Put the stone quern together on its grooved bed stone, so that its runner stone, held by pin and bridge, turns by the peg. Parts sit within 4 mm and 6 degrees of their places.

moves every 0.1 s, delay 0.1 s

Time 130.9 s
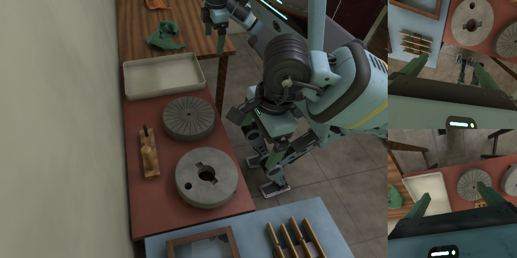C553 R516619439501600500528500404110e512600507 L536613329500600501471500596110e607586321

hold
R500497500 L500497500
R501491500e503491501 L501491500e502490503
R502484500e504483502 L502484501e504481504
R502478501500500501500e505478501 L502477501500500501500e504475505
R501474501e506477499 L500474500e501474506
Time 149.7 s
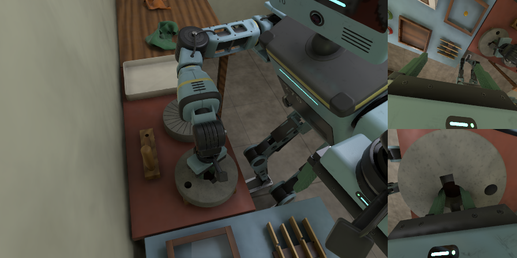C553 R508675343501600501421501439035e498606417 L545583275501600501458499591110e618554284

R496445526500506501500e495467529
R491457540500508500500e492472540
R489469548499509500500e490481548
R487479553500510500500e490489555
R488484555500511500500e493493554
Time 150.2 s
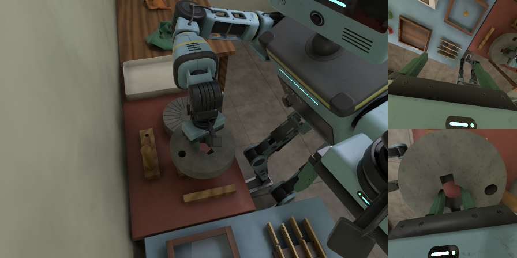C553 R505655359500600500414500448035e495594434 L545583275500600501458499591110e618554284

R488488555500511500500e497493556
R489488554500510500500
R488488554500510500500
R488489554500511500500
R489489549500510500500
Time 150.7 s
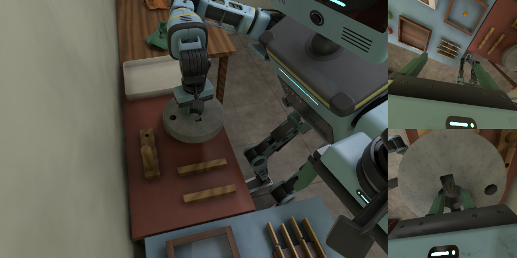C553 R499653388500600500406500466035e493593464 L545583275500600501458499591110e618554284

R491489542500508500500
R495493526500505500500e509498527
R498496513500503500500e505499513
R500495503e502498504
R500492500
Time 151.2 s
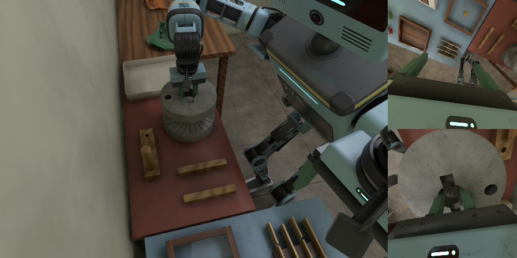C553 R495654407501600500402501478035e497596483 L545583276500600501458500591110e618554284

hold
hold
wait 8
R501495499
R501501498
R501508499
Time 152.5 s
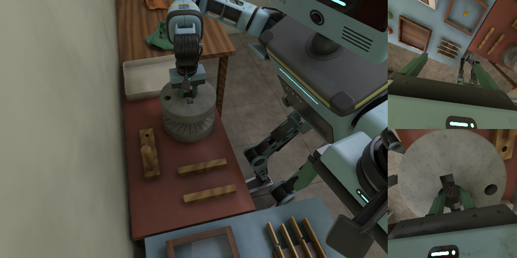C553 R494656407500600500402500479035e497596483 L545583276500600501458500591110e618554284

R501512500
R501513500
R502513500
R502509500
R501505500
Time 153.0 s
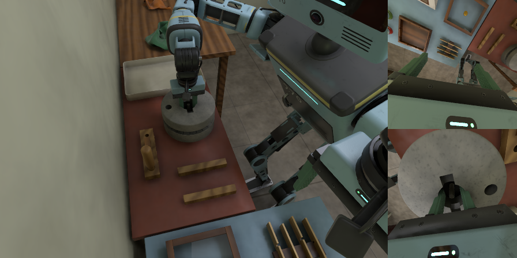C553 R494667407500600500402500479035e496602482 L545583276501600501458500591110e618554284

R501501500
R501499500
R501497499
R501500500
hold
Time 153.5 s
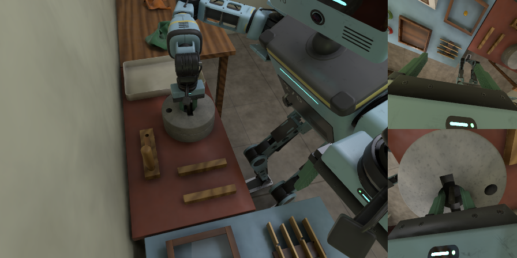C553 R494671407500600500402500479035e495604482 L546583276500600501458500591110e618554284

hold
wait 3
R501500500500500500490
hold
hold
hold
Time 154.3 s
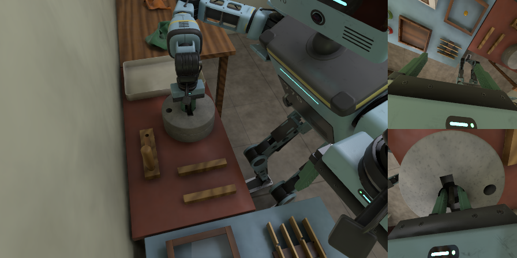C553 R494670406500600500402500479025e495604482 L546583276500600501458499591110e618554284

hold
hold
R501501500
Re500497498
hold
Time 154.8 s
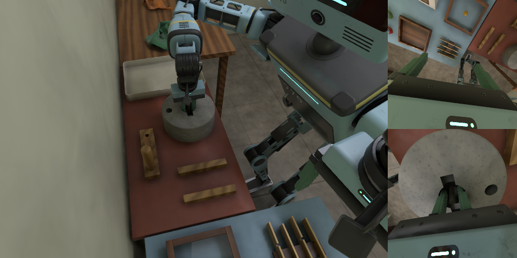C553 R495671407500600500402500479025e495604482 L546583276500600501458499591110e618554284

hold
R500491500
R500480500
R498466498
R493459493499500500507
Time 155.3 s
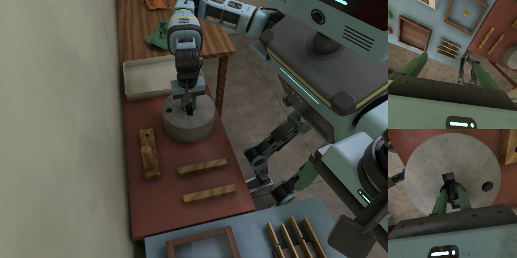C553 R494665406500600500402500479025e495602482 L546583276500600501458500591110e618554284

R480473479497500499500e498487486
R468493466495500498510
R462506460494500499500
R462510459493500499506
R462511458493499499500
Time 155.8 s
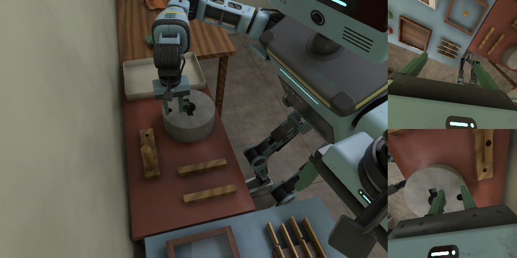C553 R480657392502600493402501479043e493598473 L546583276500600501458500591110e618554284

R461510459493499499506e494510465
R462510460493500499500
R465511463493500500500
R477514475
R488515488498500500500
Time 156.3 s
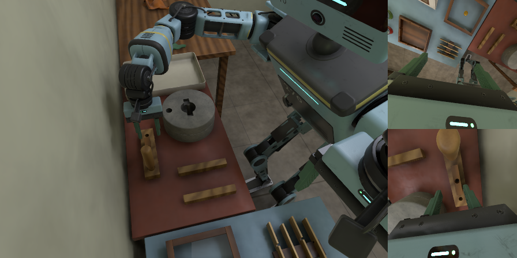C553 R461663371505598481402501478049e490605453 L546583275500600501458500591110e618554284

R495510496
R499504499499500501500
hold
hold
R500506500
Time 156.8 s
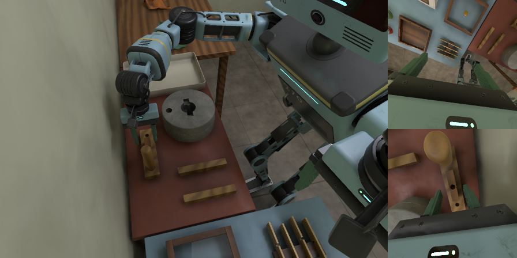C553 R459666370505598480403500478049e490608450 L546583276500600501458500591110e618554284

R500513500500501500493
R501521500
R501524500500500500489
R500521500
R500515500
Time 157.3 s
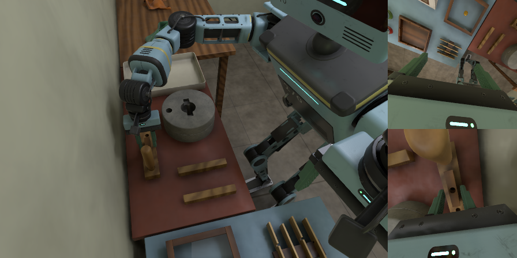C553 R459675370504598480402500478036e490612450 L546583276500600501458499591110e618554284

R500508500
R500503500
hold
R500500500500500500464
hold
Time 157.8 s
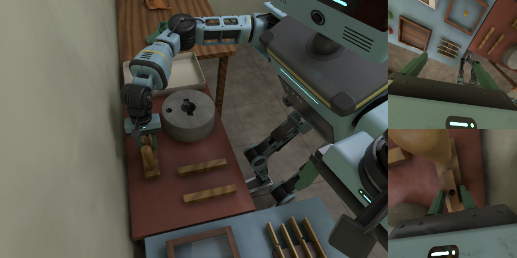C553 R459678370504598480402500478036e490614449 L546583276500600501458499591110e618554284

hold
hold
hold
hold
R500491500
R502481502
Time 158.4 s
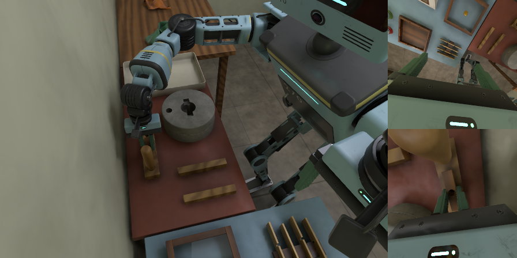C553 R459678370504598480402500478019e490614449 L546583276500600501458499591110e618554284

R507468507
R514460515e501476520
R522464525
R531475534
R535484539
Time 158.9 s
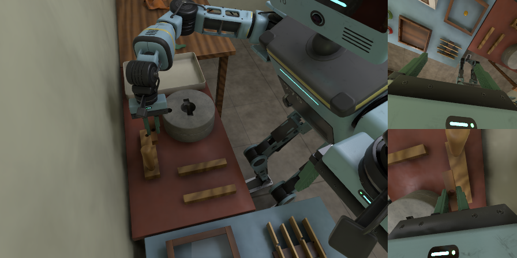C553 R467661378504598479402499478019e490605459 L546583276500600501458499591110e618554284

R537488541
R537491541e512495544
R537492540e515494543
R535493538
R531496535
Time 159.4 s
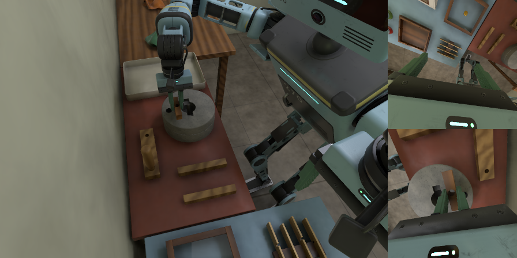C553 R487655399503598479402499478019e496601484 L546583276500600501458499591110e618554284

R520503523
R510511511
R503510503
hold
hold
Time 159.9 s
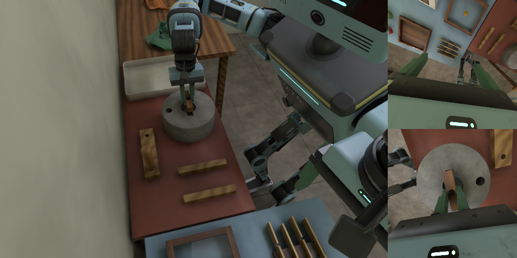C553 R494657407504598480402500478019e501603494 L546583276500600501458499591110e618554284

hold
R500502499
R500504498
R500508499
R500510500
hold
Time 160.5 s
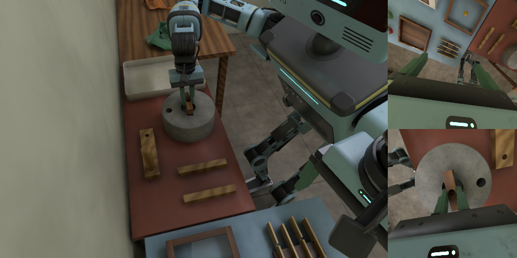C553 R494660407504598480402500478019e500604494 L546583276500600501458499591110e618554284

R500502500
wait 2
R500502500
R499503500
R499505500
R500506500
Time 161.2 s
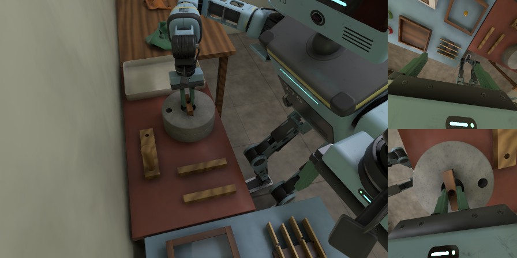C553 R494661407504598480402500478019e500605494 L546583276500600501458499591110e618554284

R501509500
R501513500
R500513501
hold
hold
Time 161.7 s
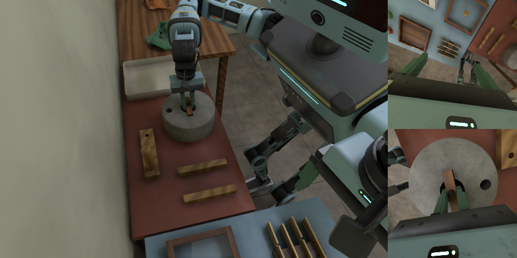C553 R494665407505598479402500478020e500607494 L546583276500600501458499591110e618554284

hold
R500501500501501500510
R500501500501501500507
hold
hold
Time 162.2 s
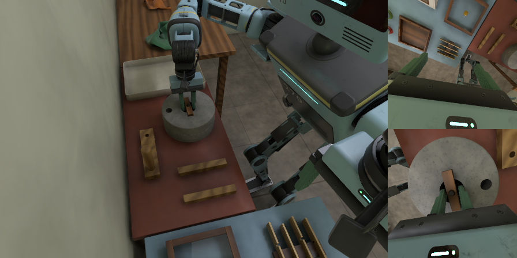C553 R494666407505598480402500479026e500607494 L546583276500600501458499591110e618554284

hold
hold
R500492500
R499481499500500500503e501490499
R495469493501500501500e498483491
R491463484502500501507e494479481
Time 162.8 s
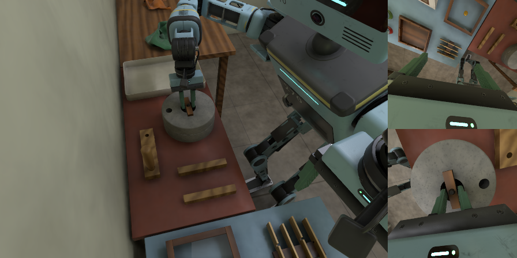C553 R494662407504598480402500479029e500605494 L546583276500600501458500591110e618554284

R485470471503500500500
R478482460504500500507
R475490454505499501500
R474492453505499502507
R475492454505500502500
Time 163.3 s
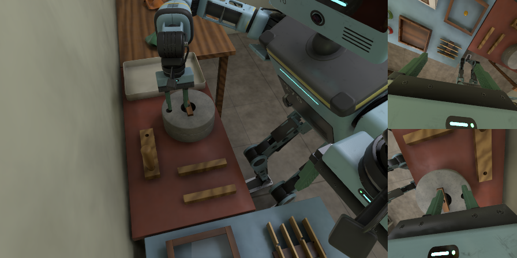C553 R484649390503599486402500478043e494597474 L546583276500600501458500591110e618554284

R475491454505501502506
R474491454505500502500e503492439
R474492454504500502507
R476493458504500502500
R479494463504500501500
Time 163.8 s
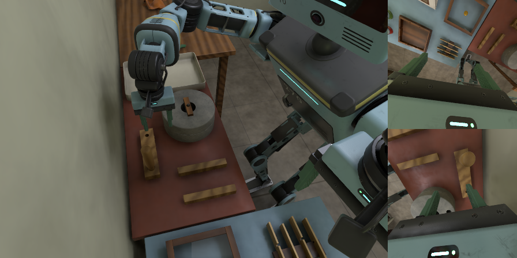C553 R471644366501600495402500478063e494593441 L546583276500600501458500591110e618554284

R483498472503500501500
R490507483
R494510493501500502500
R497506498
hold
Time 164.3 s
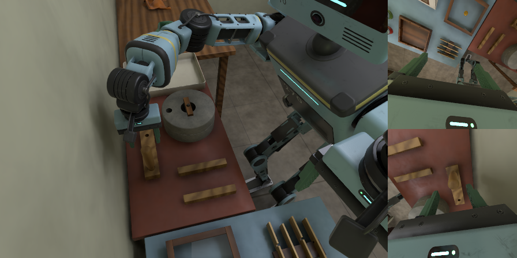C553 R463645353500600500402500478063e499596420 L546583276500600501458500591110e618554284

hold
R500506500
R499512500500500500497
R499519500
R499522500499500500493
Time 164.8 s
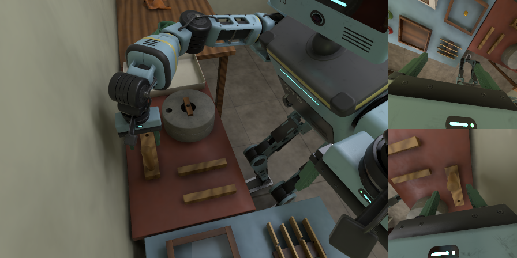C553 R463648353500600500402500478060e499597420 L546583276500600501458499591110e618554284

R500525500
R500524500500500500497
R500519500
R500514500
R500507500
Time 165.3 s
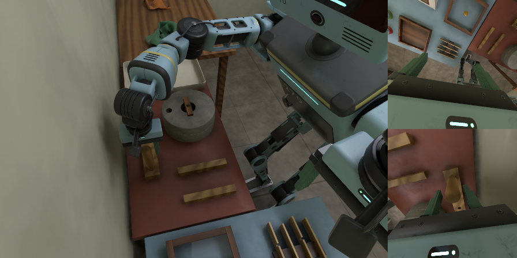C553 R463660353500600500402500478050e497603421 L546583276500600501458499591110e618554284

hold
hold
R500500500500500500460
R500500500500500500460
R500500500500500500460
R500500500500500500464
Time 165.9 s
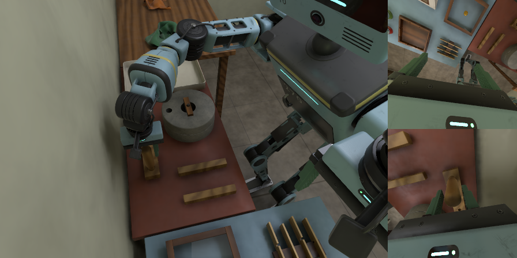C553 R463662353500600500402500478036e497604421 L546583276500600501458499591110e618554284

hold
hold
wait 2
R500492500
R500483500
R501468502
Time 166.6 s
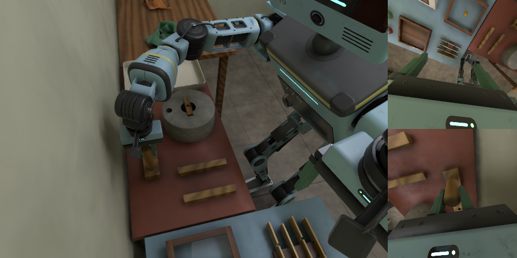C553 R463659353500600500402500478031e497604421 L546583276500600501458499591110e618554284

R502458506
R505458518
R508465530
R510476541e492479548
R512487548e492486555
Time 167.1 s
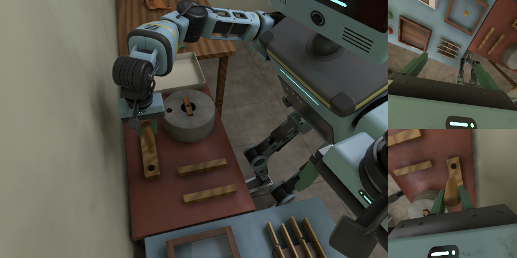C553 R466640362499600500402499478031e496593430 L546583276500600501458499591110e618554284

R513493551e494492557
R513495551
R514495551
R513495550
R512496547
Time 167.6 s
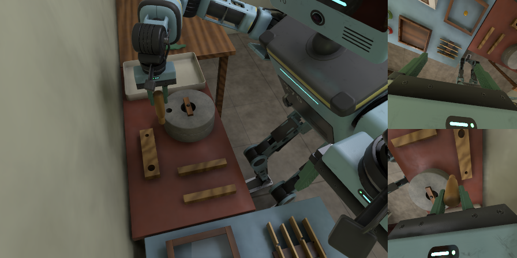C553 R473636389499600500402499478031e494589459 L546583276500600501458499591110e618554284

R511499540
R507506526
R503511512
R501509503
hold
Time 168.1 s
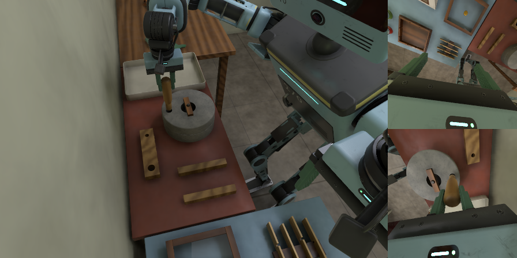C553 R477638403500600500402500478031e496591477 L546583276500600501458499591110e618554284

hold
hold
R499501500
R499503500
R500505500
R500507500
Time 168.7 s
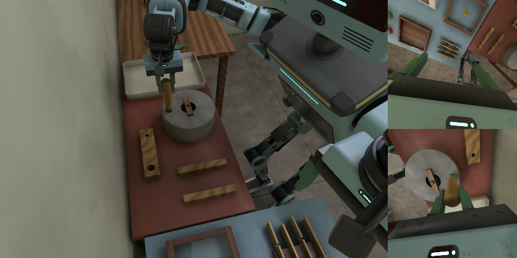C553 R477639403500600500402500478031e496592477 L546583276500600501458499591110e618554284

R500512500
R500516500e499504501
R500516500e499504500
R500512500e499503499
R500507500
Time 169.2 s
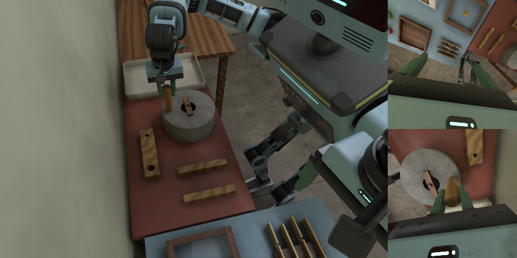C553 R477646403500600500402500478031e496594477 L546583276500600501458500591110e618554284

hold
hold
hold
R500502500500500500521
hold
hold
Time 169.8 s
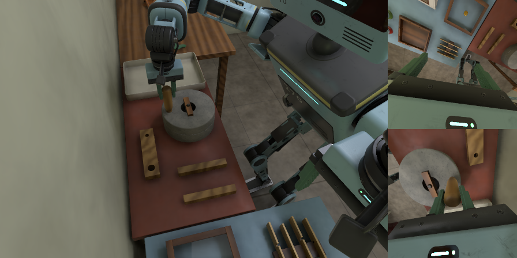C553 R477647403500600500402500478040e496594477 L546583276500600501458499591110e618554284

hold
hold
hold
hold
R500491500500500500506
R500480500500500500521
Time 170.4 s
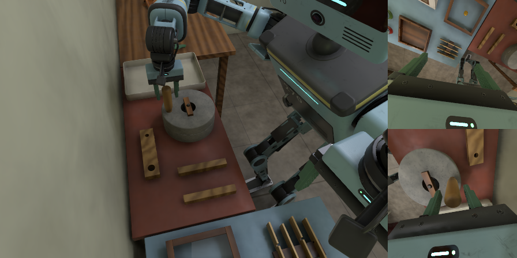C553 R477647403500600500402500478052e496594477 L546583276500600501458499591110e618554284

R501464500
R504453501500500500524
R515452503
R527458506500500500518e510478505
R538467509
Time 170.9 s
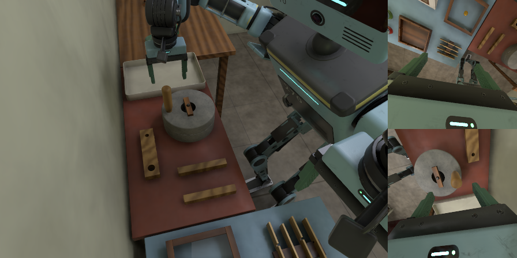C553 R481626404500600500402499478096e498587477 L546583276500600501458499591110e618554284

R544476511501500500507
R536486509
R523492505
R512496503500500499500
hold
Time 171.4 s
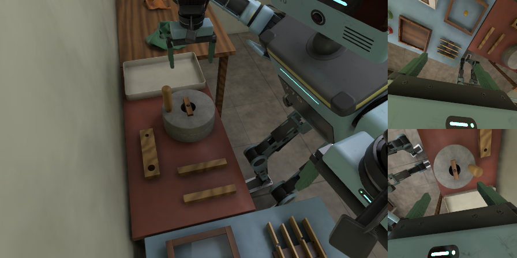C553 R498616408499600500402499478110e502581482 L546583276500600501458499591110e618554284

hold
hold
hold
hold
hold
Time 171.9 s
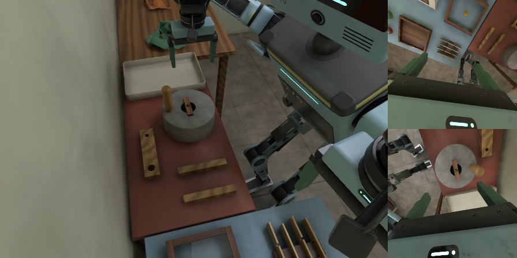C553 R499616408500600500402500478110e502580482 L546583276500600501458499591110e618554284

hold
hold
hold
hold
hold
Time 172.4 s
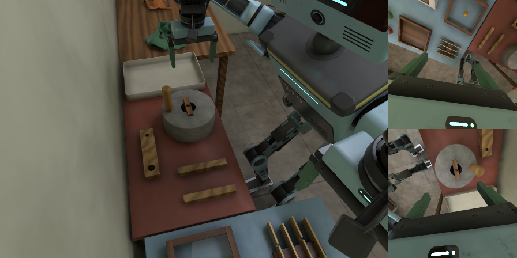C553 R499616408500600500402500478110e502581482 L546583276500600501458499591110e618554284

done
